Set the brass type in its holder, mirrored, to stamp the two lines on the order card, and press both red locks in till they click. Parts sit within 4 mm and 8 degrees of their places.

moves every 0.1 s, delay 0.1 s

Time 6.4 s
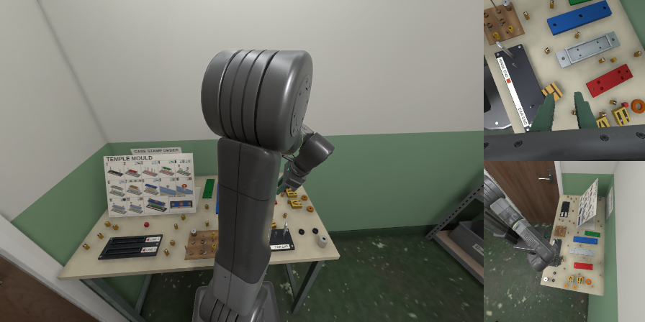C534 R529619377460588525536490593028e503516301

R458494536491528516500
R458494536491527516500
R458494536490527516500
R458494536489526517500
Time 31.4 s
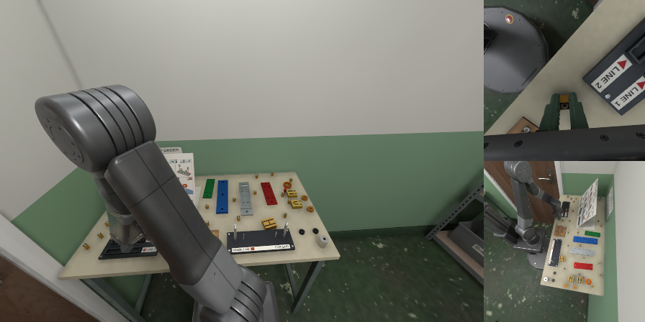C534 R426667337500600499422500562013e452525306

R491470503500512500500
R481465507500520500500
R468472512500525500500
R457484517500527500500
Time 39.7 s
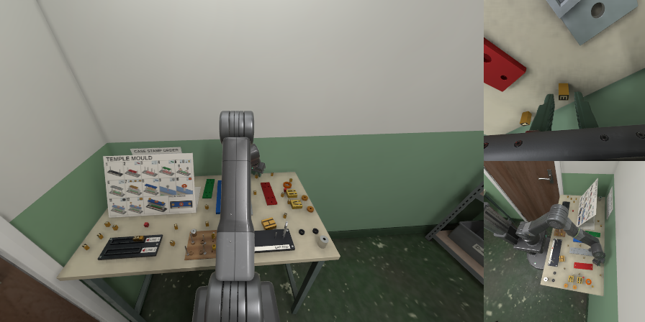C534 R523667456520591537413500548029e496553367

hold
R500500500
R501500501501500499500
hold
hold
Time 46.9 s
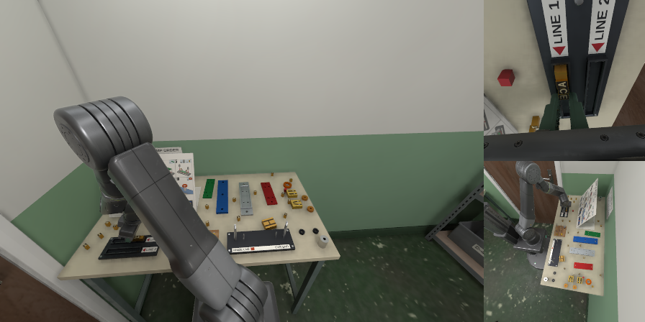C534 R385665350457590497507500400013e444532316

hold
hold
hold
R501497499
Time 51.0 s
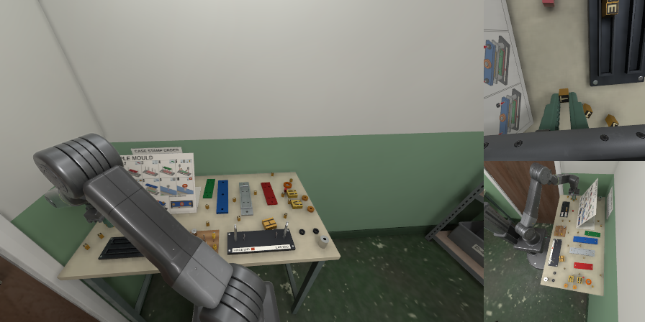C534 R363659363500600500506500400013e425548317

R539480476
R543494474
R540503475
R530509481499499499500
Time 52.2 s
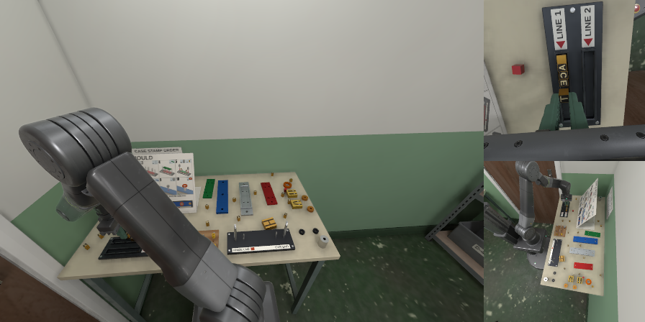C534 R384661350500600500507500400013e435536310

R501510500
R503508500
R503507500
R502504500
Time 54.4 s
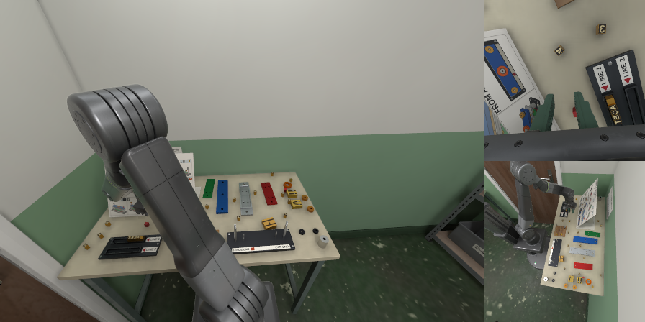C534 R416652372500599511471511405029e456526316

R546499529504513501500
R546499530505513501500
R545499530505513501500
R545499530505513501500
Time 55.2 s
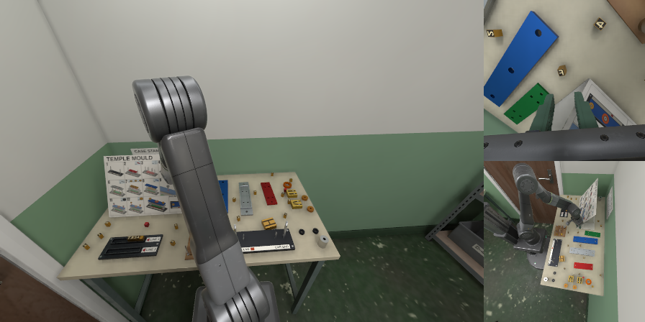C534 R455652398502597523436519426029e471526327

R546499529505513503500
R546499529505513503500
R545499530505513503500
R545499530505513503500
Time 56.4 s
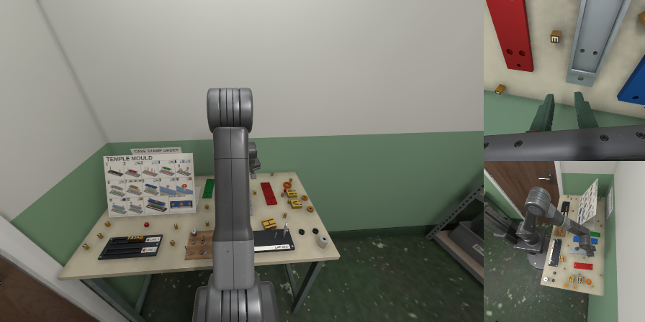C534 R514652437504591540404514478029e496535349

R544499530505512505500
R544502529505512505500
R544506528504512505500
R540511525504511505500
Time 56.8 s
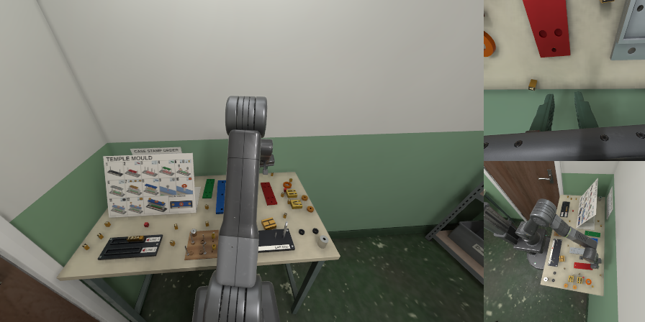C534 R533653450505589546400507496029e506543357

R534513522504509504500
R524511515504507503500
R515508509503505502500
R507503504
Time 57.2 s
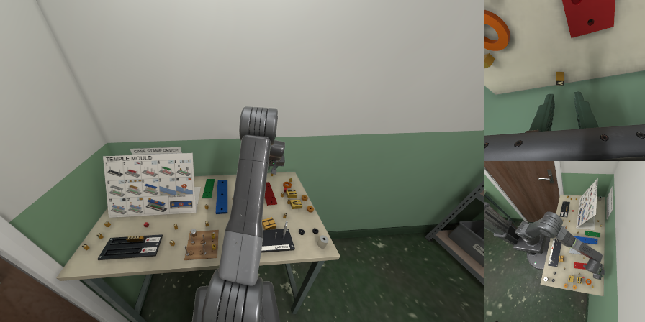C534 R546658459505587549400501509029e512550363

hold
hold
hold
hold
hold
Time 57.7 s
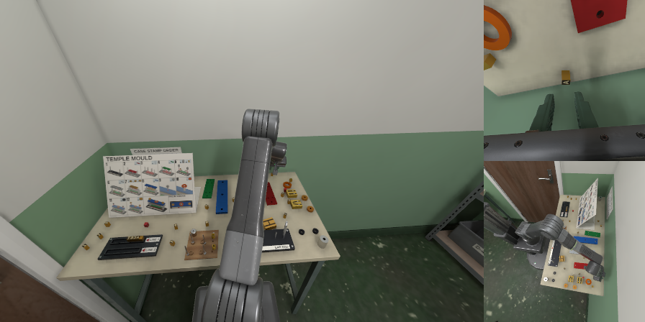C534 R547659460506586550401500510029e513551364

R497499499
hold
hold
hold
R499506498
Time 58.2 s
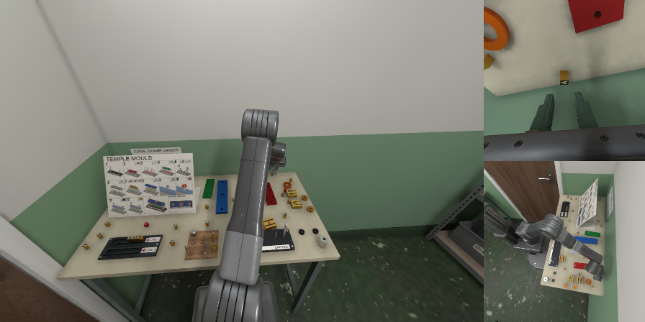C534 R547659460506586550401501510029e512551364

R498513498
R498517500500501501500
R498517500
R499515500
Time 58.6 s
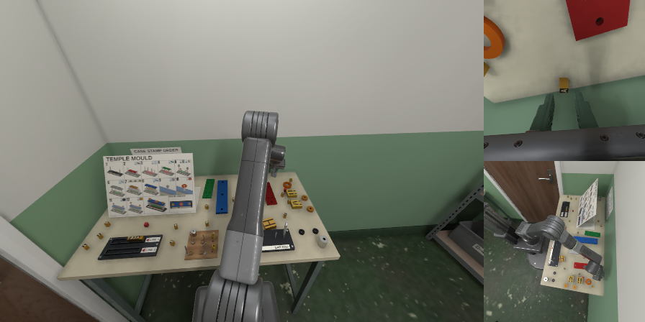C534 R546665460505587550401500511029e513554367

R499510500
hold
hold
hold
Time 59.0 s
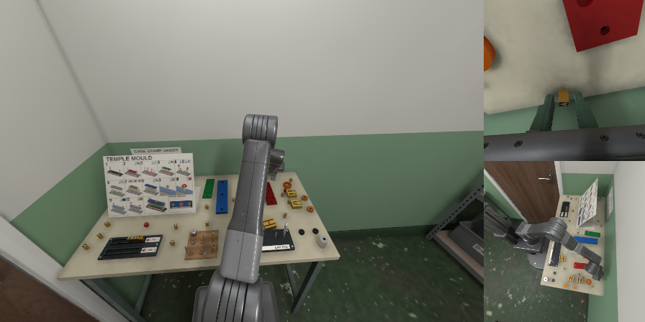C534 R546669460505587550401500511029e513556368

R500499499500500500472
hold
hold
hold
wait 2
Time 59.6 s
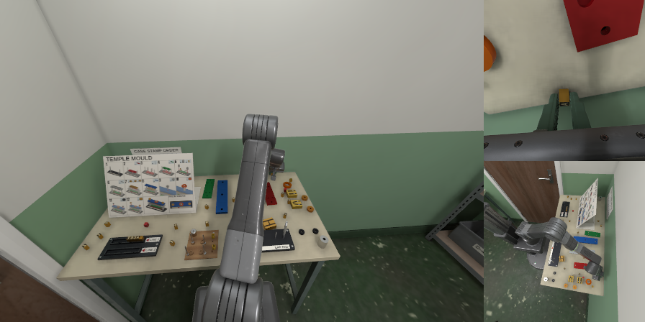C534 R546669460505587550401500511013e513556368

R499494499499499500500
R498484498499498499500
R494473495497493498500
R487464488494485496500
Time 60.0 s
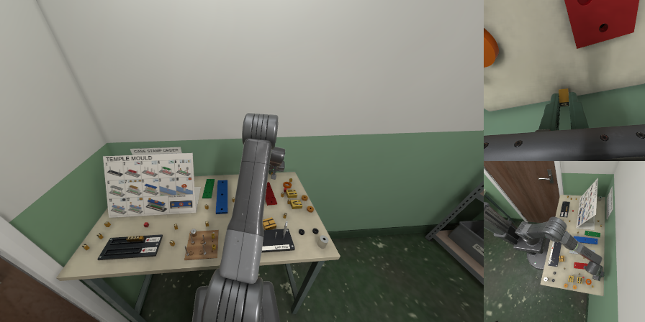C534 R546665459505587548400501509013e512552365

R477466479492478495500
R465477470491476495500
R458490465491475496500
R456497463492474497500
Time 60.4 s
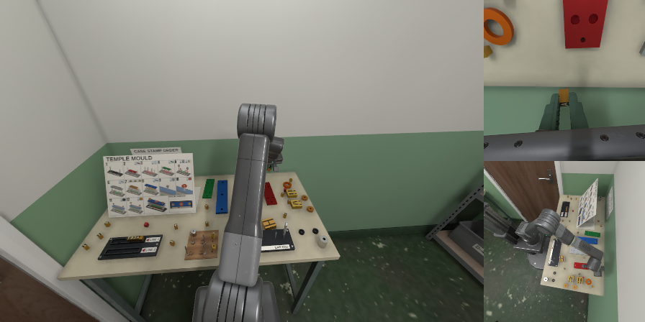C534 R534653450497592538403507476013e506542357

R456500462493474498500
R455500462493474498500
R455500462493473499500
R456500462494473501500
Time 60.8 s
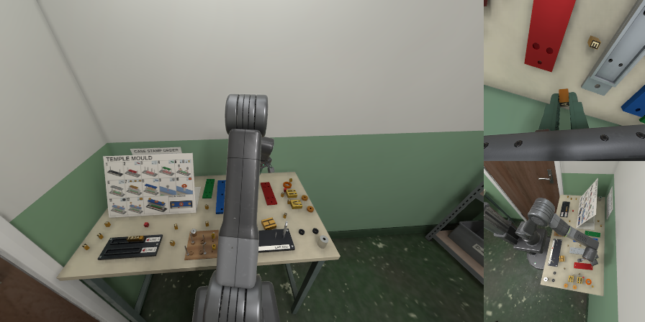C534 R515653434488596525420506440013e500536350

R456500462495473502500
R455499462496473502500
R455499462496473503500
R456499462496473504500
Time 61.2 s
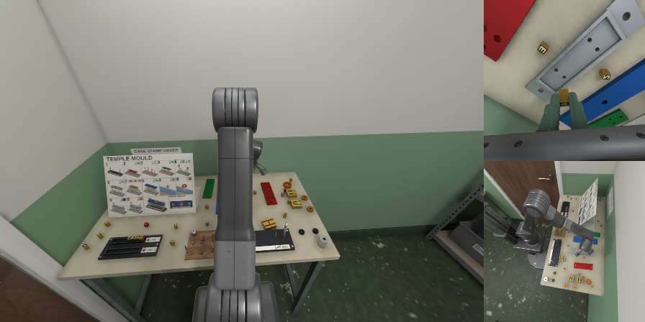C534 R496653418479597512450499413013e493532343

R457500462497474505500
R456500462498474506500
R456499462499474508500
R456498463500474508500
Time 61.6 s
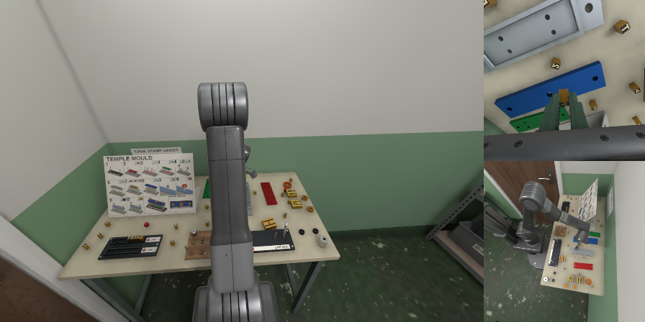C534 R477653401469595498488494401013e487529338

R457501463500474509500
R457506463500474510500
R463515468501476510500
R473526476501478510500
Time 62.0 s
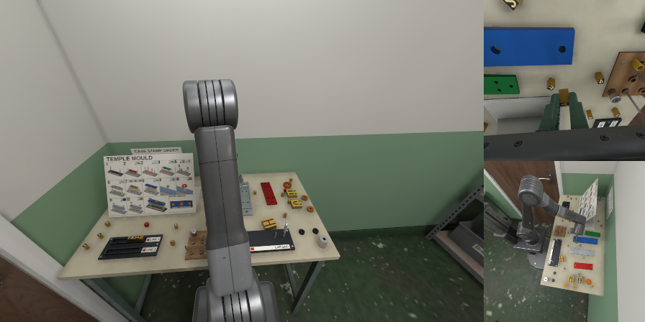C534 R459654386460590484528495404013e481529337

R484530486501484508500
R494525494501492505500
R499516498
R501509499
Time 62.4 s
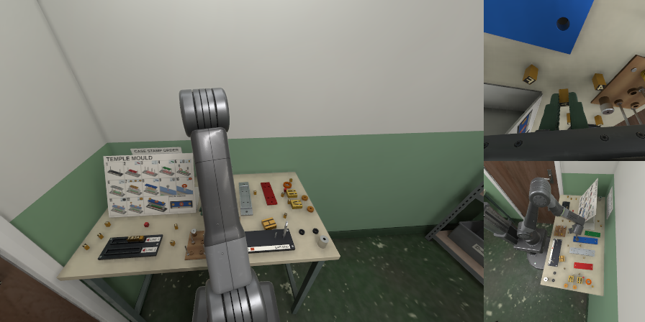C534 R453666380456587477546500411013e478535346

R501506499500500500500
R501504499
hold
hold
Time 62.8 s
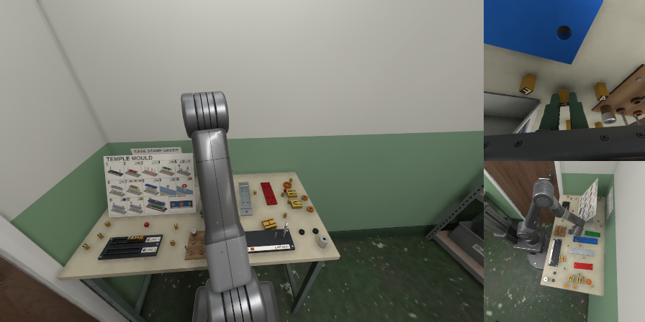C534 R453668381456587477546500411013e478536347

hold
hold
hold
R501500500
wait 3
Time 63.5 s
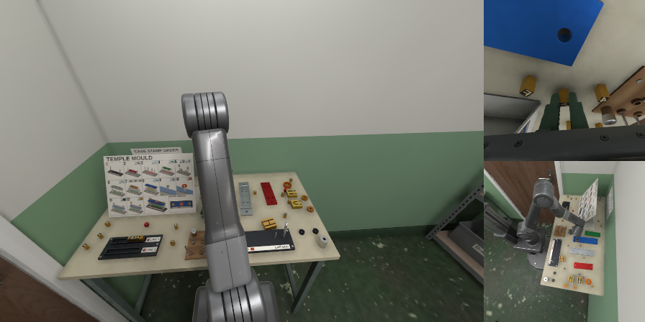C534 R453669381456587477546500411013e478536348

R501499499500500500515
hold
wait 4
R500500499
hold
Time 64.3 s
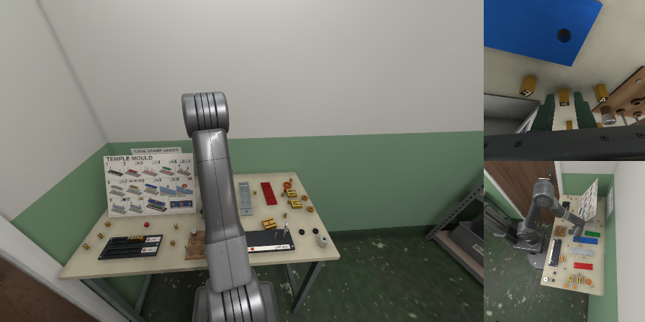C534 R453668381456587477546500411028e478536348

R500495499
R500486499
R501481499502500497500
R502482500505500491500
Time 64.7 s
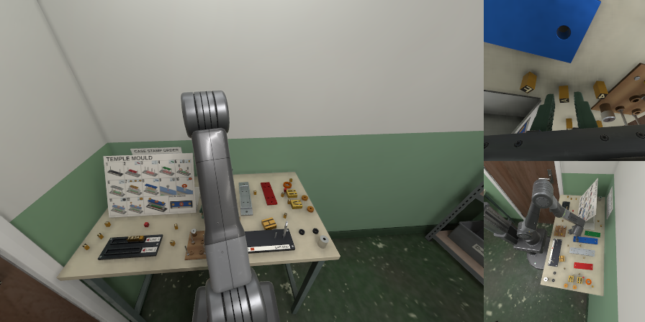C534 R453665381456587477546500411028e478533343

R502483500507500486500
R502484500508500484500
R500487499509500483500
R496493498509500483500
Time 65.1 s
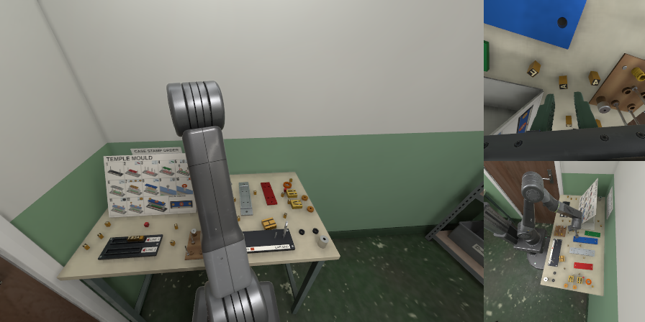C534 R454658381475596487546500411028e475527331

R494499496508500484500
R495506497508500485500
R497507497506500489500
hold
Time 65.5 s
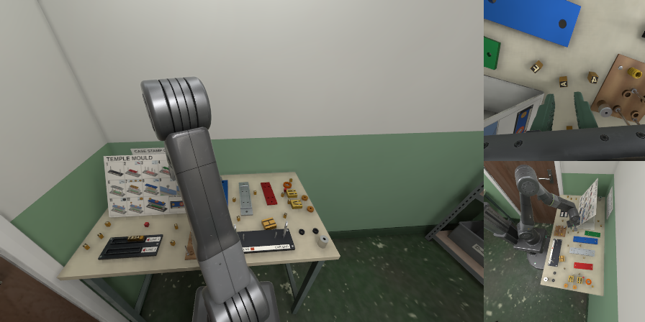C534 R452659380498600499547500412028e468526327

hold
R501500500
hold
R501503500
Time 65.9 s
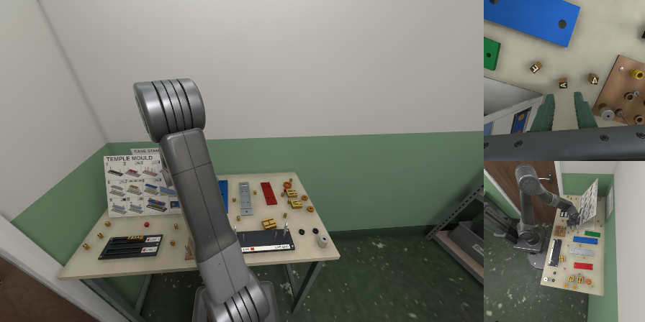C534 R451659380500600500546500411028e467527327

R503509501
R504515501501501500500
R503518501
R502516500
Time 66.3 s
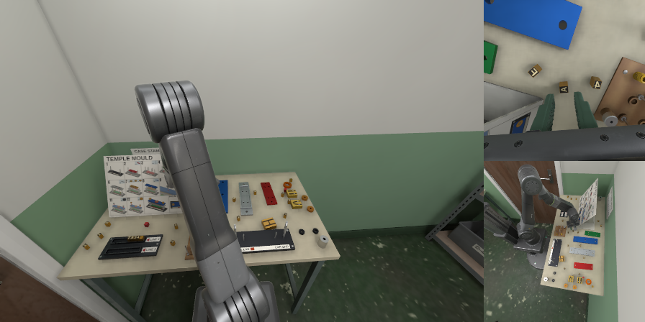C534 R452664380500600500546500411028e465529331

R502513500
R501507500
hold
hold
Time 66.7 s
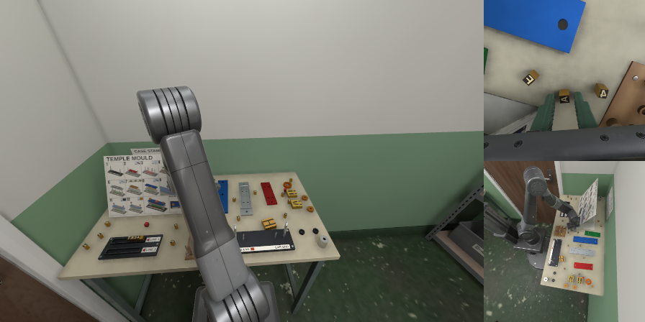C534 R453669381500600500546500411028e464531334

R501499499
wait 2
R500500499500500501472
hold
R501499499500500500500
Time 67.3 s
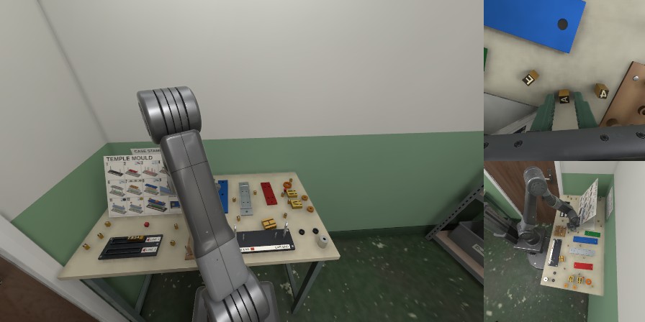C534 R453669381500600500546501411028e464531334

hold
hold
hold
R500498499
R500489499500501500500
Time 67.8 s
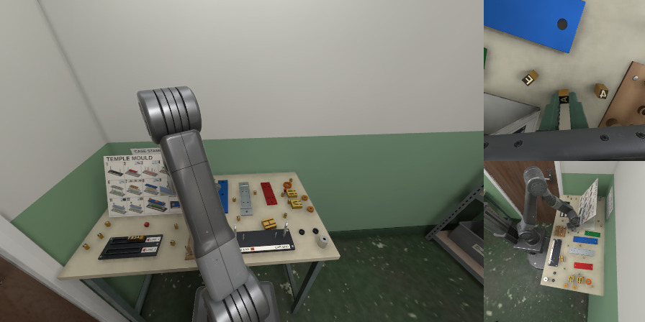C534 R453669381500600500546500411013e464531333

R498478498500502500500
R488468494500504500500
R476464489500506500500
R463473483500507500500
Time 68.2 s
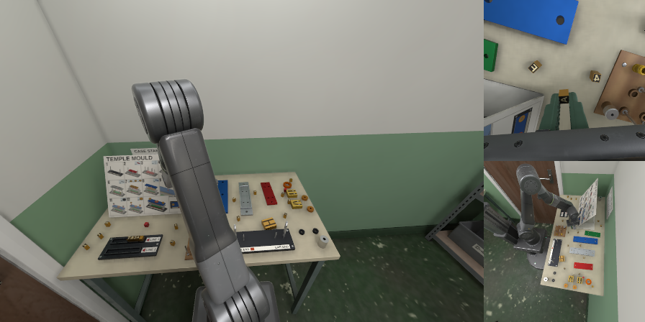C534 R447657378500600501540501408013e467525324

R454487479500507500500
R450496478500507501500
R450499478500507501500
R450499478499507501500
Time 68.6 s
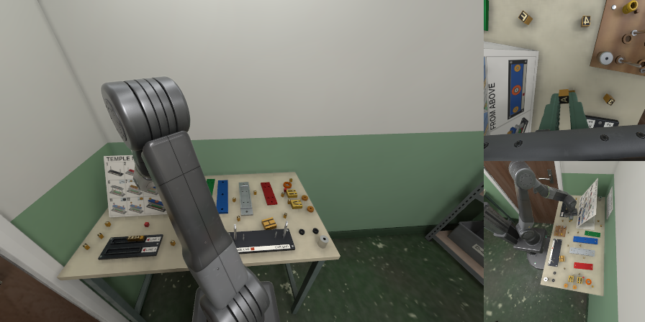C534 R426653369500600501530501405013e460525317

R450500478499508501500
R450500478500508501500
R450499478500507501500
R450499478499507501500
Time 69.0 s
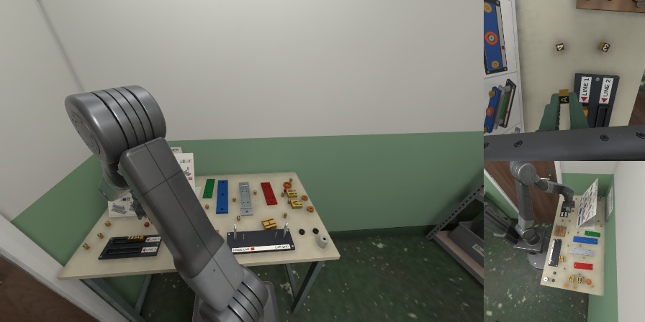C534 R404653360500600501519501402013e450528313

R451500478499507501500
R455504479500507500500
R460507482500506500500
R474511489500504501500
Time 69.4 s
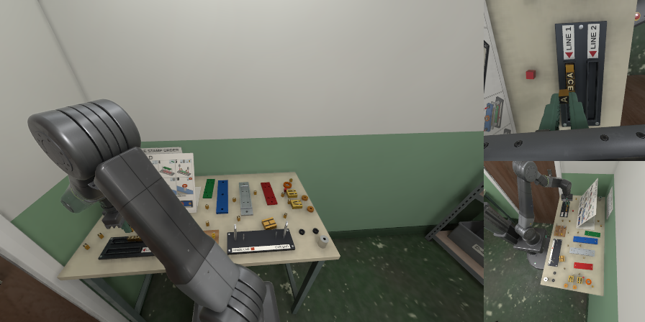C534 R384655351500600500509500400013e439534310

R488512495500502501500
R497508498
hold
hold
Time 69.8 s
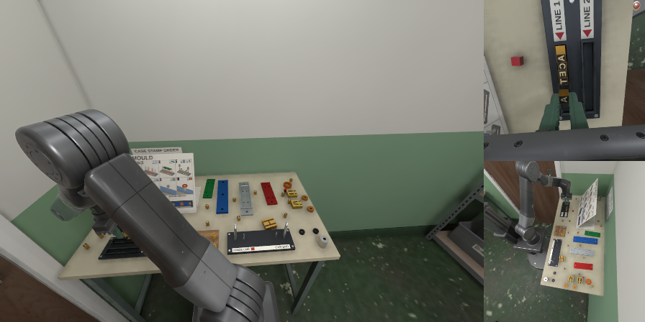C534 R381659350500600500507500400013e435536310

hold
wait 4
R502505500
R502511500
R502512500
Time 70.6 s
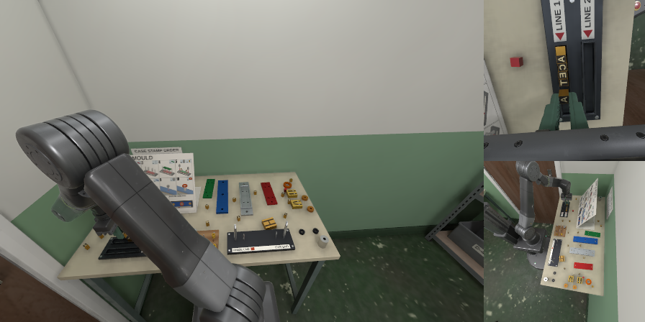C534 R381661350500600500507500400013e434537310

R501509499500500499500
R501506499
R501506500
R502506500
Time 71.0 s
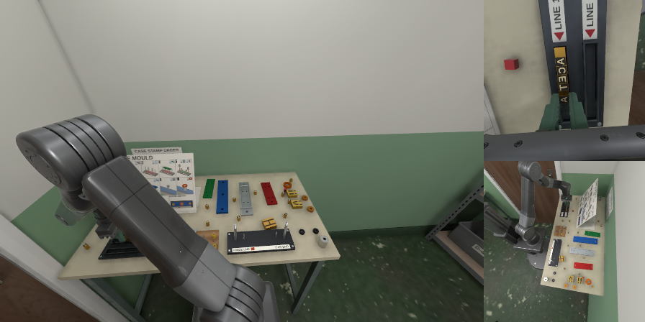C534 R381665350501600500507500400013e432539311

R503505500
R503503500
hold
hold
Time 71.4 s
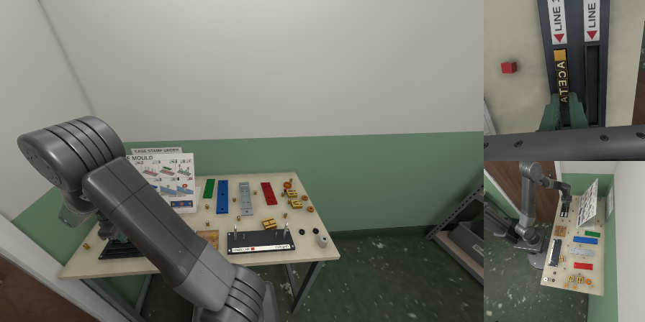C534 R382666350501600500507500400013e431539312

R501499500500500500516
hold
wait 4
R501498499
R502489500
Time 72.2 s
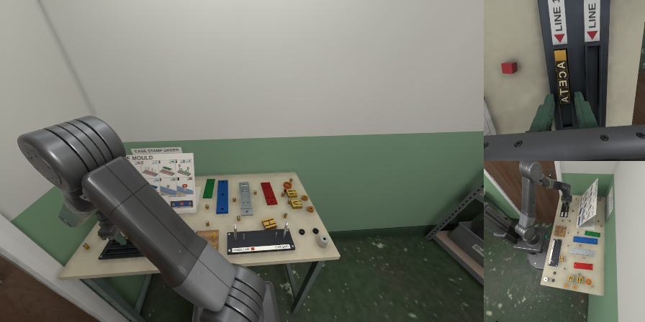C534 R382666350501600500507500400029e432539312

R506480501
R521476504500498500500
R537479508500497500500
R548487511500496500500
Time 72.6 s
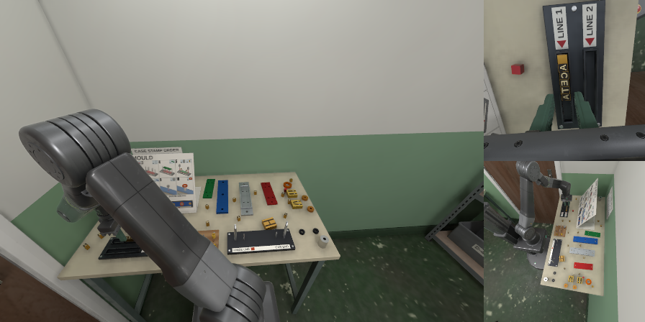C534 R388658351501600500509500400029e441533311

R551494512500496500500
R552498512500496500500
R553500512500496500500
R554500512500496500500
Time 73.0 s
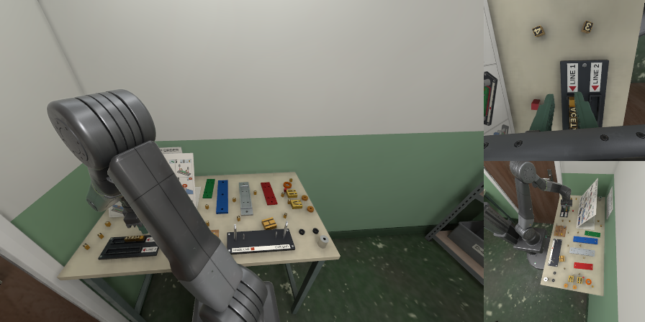C534 R409656357500600500515500401029e452527312

R553499512500496500500
R553499512500496499500
R553500512500496499500
R553500512500496500500
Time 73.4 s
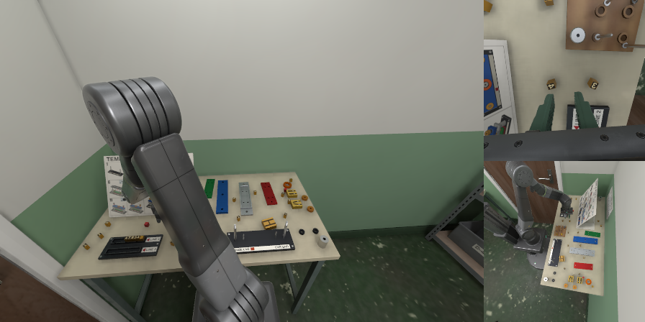C534 R432656362500600500521500402029e463523315

R553499513501496500500
R553499512501496499500
R553500512500496499500
R553500513500496500500
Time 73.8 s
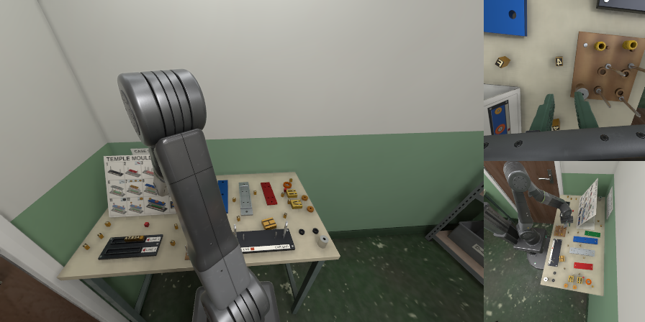C534 R455656367500600500527500404029e473521317

R553500513500496500500
R553499512500496499500
R552500512500496499500
R548503511501496499500
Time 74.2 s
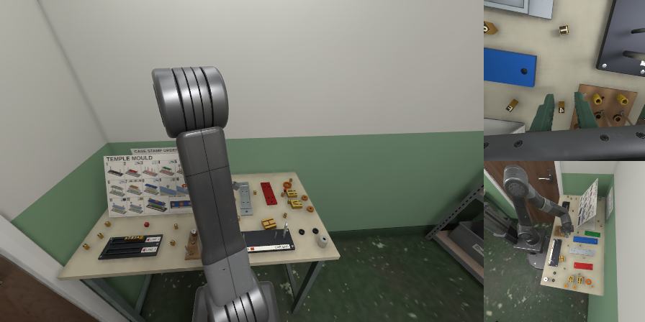C534 R478656373499600499533500406029e482521321

R543505510501497499500
R532506508500498499500
R520506506500498499500
R509504503
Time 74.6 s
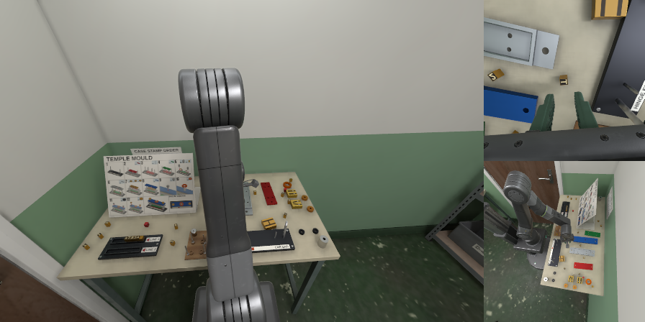C534 R494658376499600500537500407029e487523326

hold
hold
hold
hold
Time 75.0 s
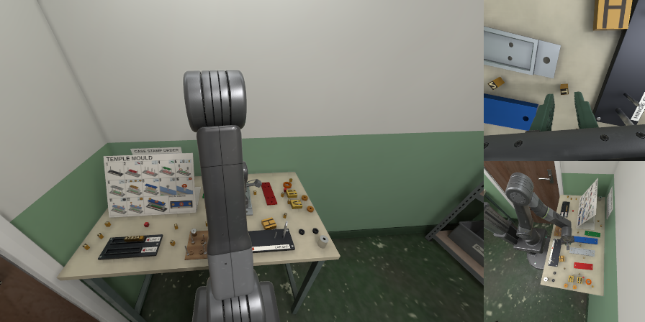C534 R495659377500600500538500407029e488523327

hold
R499500499
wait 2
R500499499
hold
R500500499
R502506500
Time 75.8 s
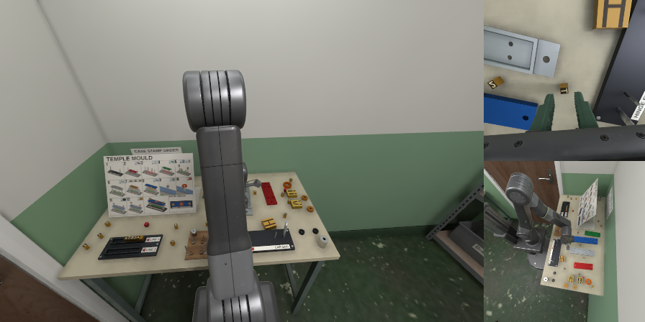C534 R495659377500600500538500407029e487523327

R503513500
R503517500
R502517500
R502514501
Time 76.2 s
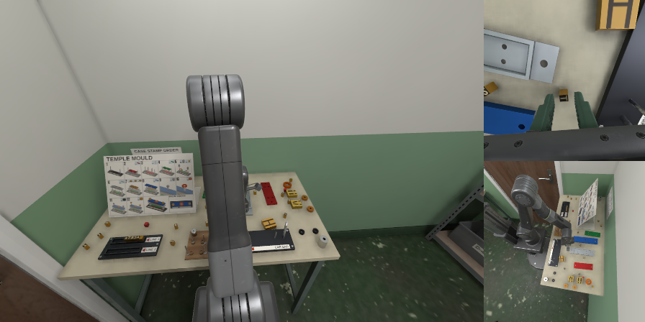C534 R496666377500600500538500407029e487526334

R501510500
hold
hold
hold
